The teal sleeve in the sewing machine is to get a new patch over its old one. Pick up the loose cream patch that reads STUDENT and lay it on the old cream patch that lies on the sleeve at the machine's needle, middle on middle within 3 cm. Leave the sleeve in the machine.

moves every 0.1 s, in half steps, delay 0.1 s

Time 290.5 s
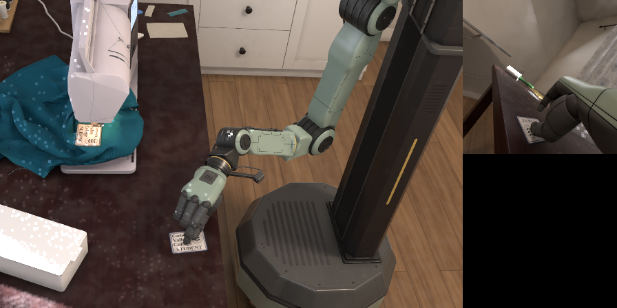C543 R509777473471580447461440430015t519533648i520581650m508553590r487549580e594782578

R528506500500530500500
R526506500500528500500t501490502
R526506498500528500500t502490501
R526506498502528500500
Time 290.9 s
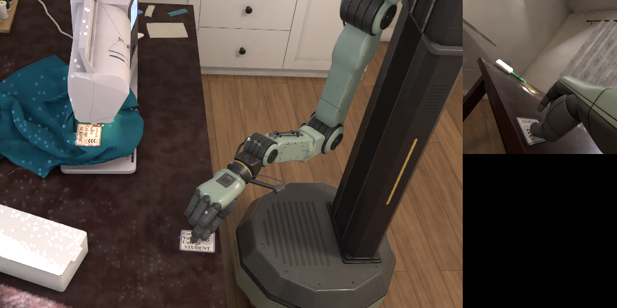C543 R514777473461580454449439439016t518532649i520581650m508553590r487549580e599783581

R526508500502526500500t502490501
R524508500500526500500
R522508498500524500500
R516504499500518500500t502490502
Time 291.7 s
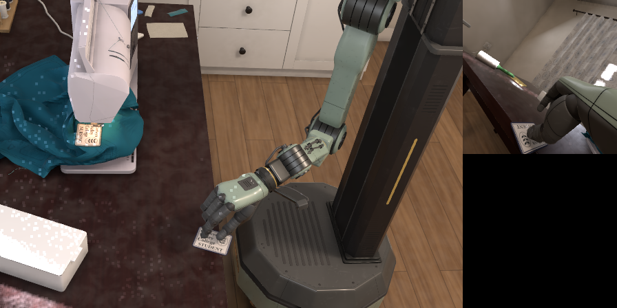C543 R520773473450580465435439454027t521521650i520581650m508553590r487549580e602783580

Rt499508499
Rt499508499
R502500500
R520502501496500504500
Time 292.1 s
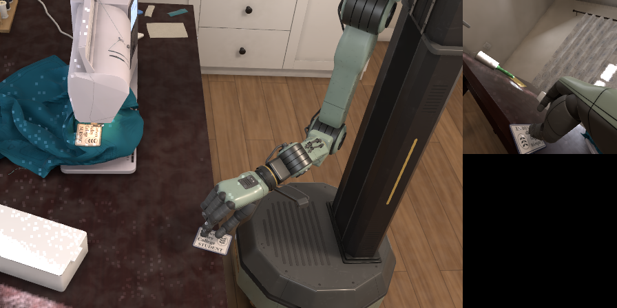C543 R520773473450580465435439454019t520529649i520581650m508553590r487549580e602783580

R538504503493498509500
R551504506491498513500
R555506506489498515500
R552512504487498517500
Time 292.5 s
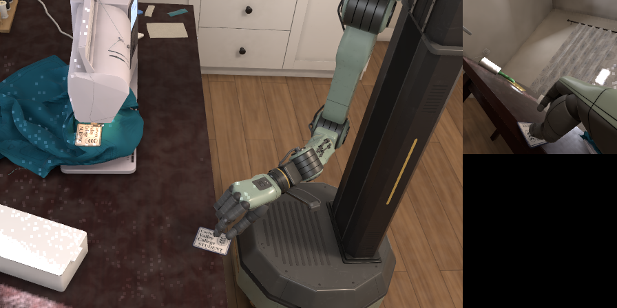C543 R530774474444572460441431458018t520530649i520581650m508553590r487549580e606783589

R546520505485498517500
R531526506485496519500
R514530505485496519500
R506532506487498517500
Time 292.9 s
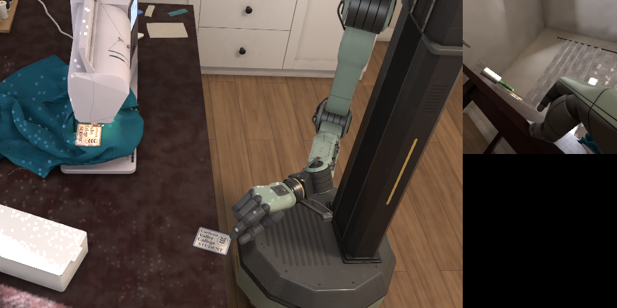C543 R537778475436560452451420464018t520530649i520581650m508553590r487549580e609783597

R502530506487498517500
R500526504487496517500
R498524506487496515500
R489512509487498515500
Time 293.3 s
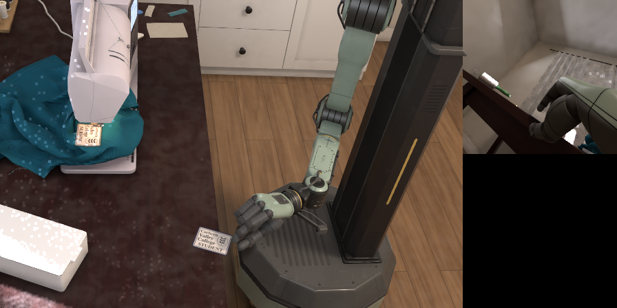C543 R537784476430545445464411472018t520530649i520581650m508553590r487549580e610782602

R479502512487498517500t499502500i500497500
R475498512489498515500t500506500i501495500
R479496510491498513500
R488496505t500505499i501495499m500500499r500500499
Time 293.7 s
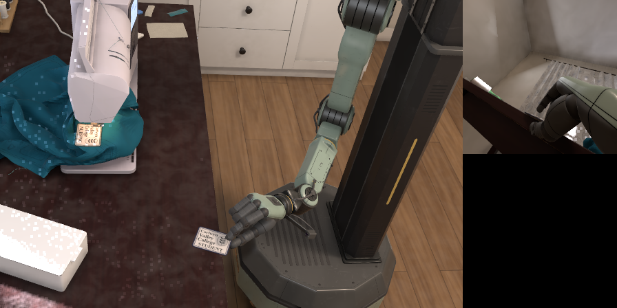C543 R532783478427532440475405480011t520534649i521577651m508553590r487549580e611783601

R496500502498500502500i500499500m499500500
R500500500m500500501
Ri500499500m500500501
Rt500503501i500495500r500500501
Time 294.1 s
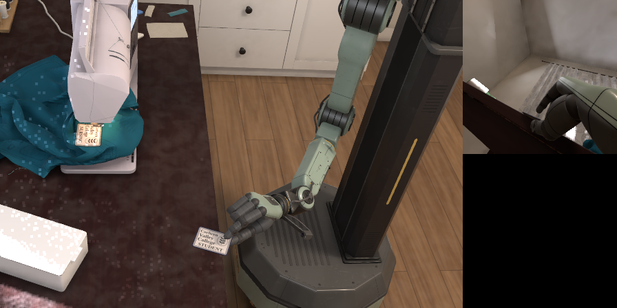C543 R532783478426531440476405480008t520537648i521576650m508552590r487549579e611783600

Ri501494500
Rt500504500i501494500
Rt500506500i501494500
Rt499506500i500494500
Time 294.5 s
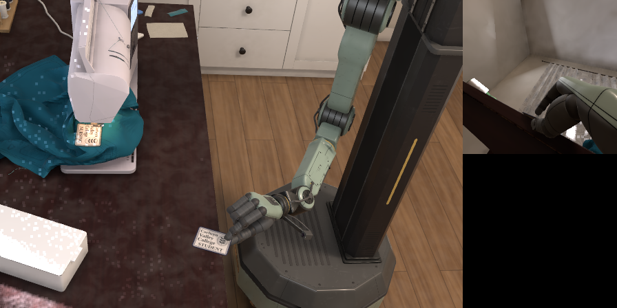C543 R532783478426531440476405480000t520541649i522568651m508552590r487549580e611783600

Rt499505500i500494500
Rt500506500i501494499
R500498500t500506500i501494499
R500480500t500507499
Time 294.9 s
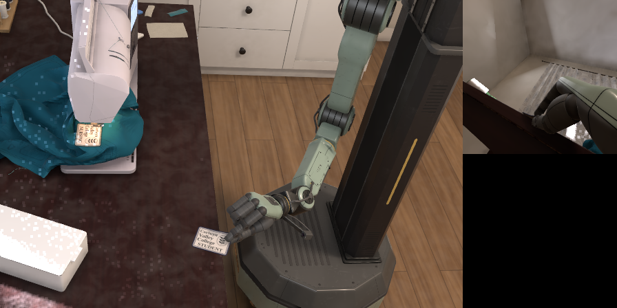C543 R532783478426531440476405480000t519546650i522564651m508553590r487549580e611783600

R498462500t500505499i500497499
R490454499504504498500t501510497i501493498m500500498r500500499
R480450496510510495500t502514496i502489497m500499496r500500496
R475450494512512495500t501516495i502486496
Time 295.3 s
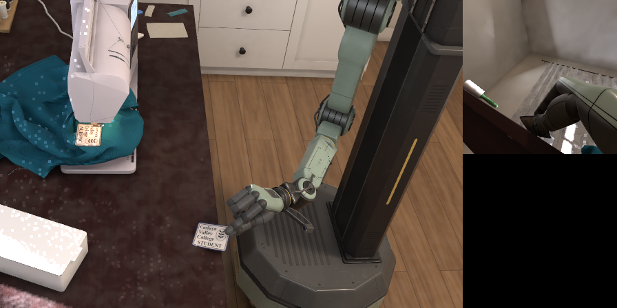C543 R530775478425533442474406479000t519546650i522564651m508553589r487549580e611783600

R475454494512512497500t501516495m500500496r500500496
R474454496514514497500m500500496r500500497
R474458496514514495500m500500496r500500497
R477466494512512495500m500500496r500500497
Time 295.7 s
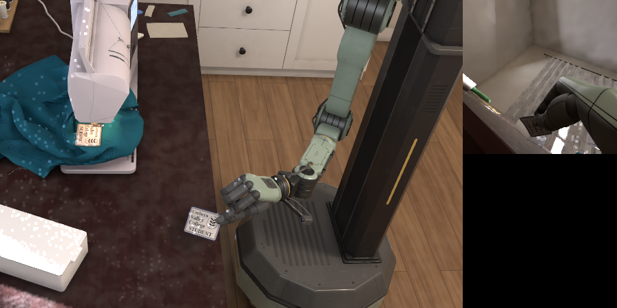C543 R523764477421542455468410472000t519547650i522563651m508552583r487549574e608783593

R482476495510510497500m500500496r500501497
R490486499m500500496r500501497
R498494500m500500497r500501497
Rm500501497r500501497
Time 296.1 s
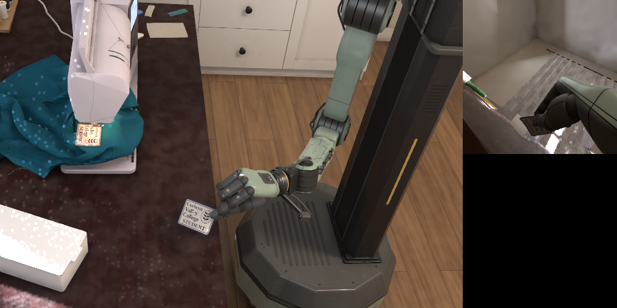C543 R521761477420545460465411469000t519547650i522563651m508552578r487550570e607783590

hold
R498500500m500502499r500501498
R484492505502506496500r500501499
R469484512503514492500
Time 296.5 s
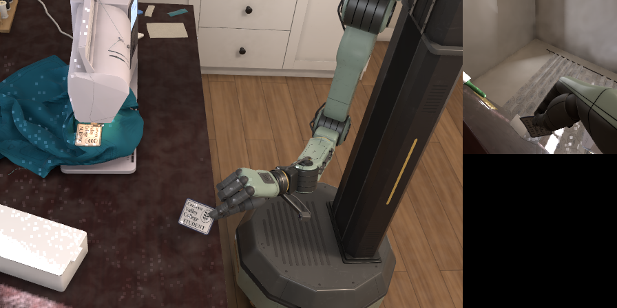C543 R519760477420546462464412470000t519547650i522563651m508554576r486551567e606783589

R451476522505522490500
R436470527507528487500
R430466529509530485500
R428466531509532485500
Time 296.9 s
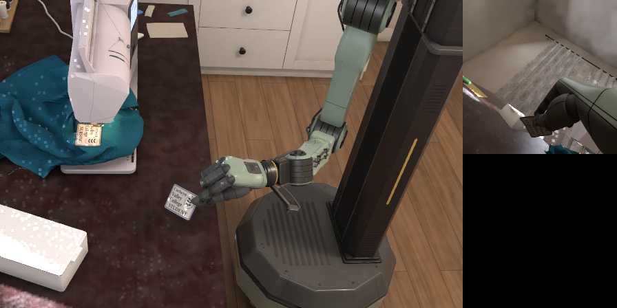C543 R508755483419554477452416473000t519547650i522563651m508554576r486552567e603783581

R424468534509532489500
R422472534509534491500
R418478536510534497500
R416482536512534503500
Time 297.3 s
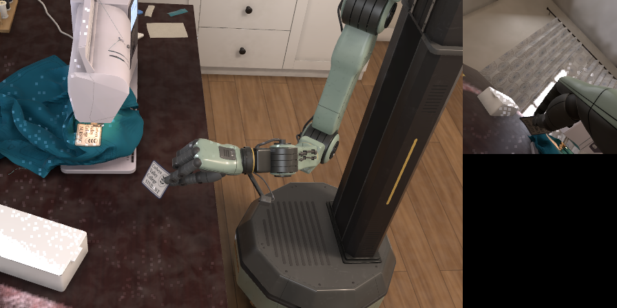C543 R491749491421561501440422481000t519547650i522563651m508554576r486552567e594780567

R417490538513532507500
R418496536513530511500
R420504536513528517500
R424508536515526519500
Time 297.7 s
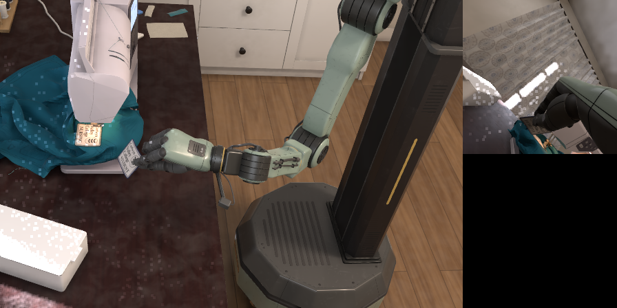C543 R473747500420555525441420488000t519547650i522563651m508554576r486552567e584776557

R428510533513524519500
R434508529513522519500
R451506522511516513500
R471504514507510508500
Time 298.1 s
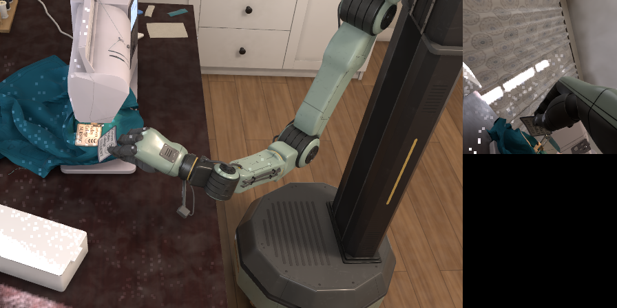C543 R457748509420539546451414489000t519547650i522563651m508554576r486552567e574772552

R486500507502506506500
R496500502
hold
hold
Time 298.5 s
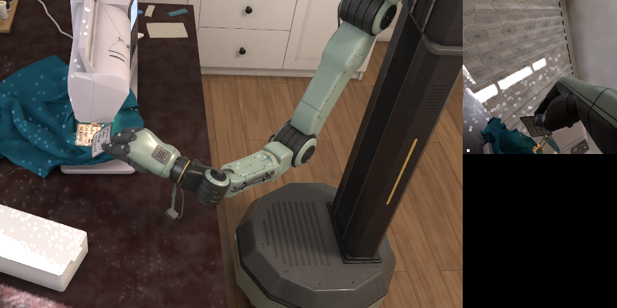C543 R455749510421537548453413489000t519547650i522563651m508554576r486552567e573771552

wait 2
R483502513
R468504526
R458504533
R457504537
